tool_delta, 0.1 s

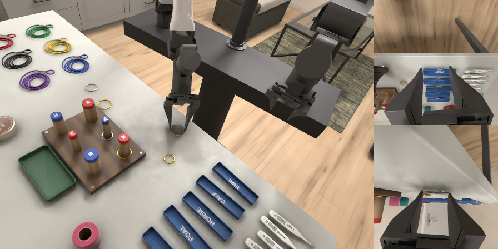R 54 557 475, 4 62 -78, 100 0 5, 45. L 312 411 436, -15 97 -18, 79 1 -61, 48. Camera 574, 11 75 65, 99 -14 0

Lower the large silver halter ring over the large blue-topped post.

R471482492505499503490 L500500500500500500500
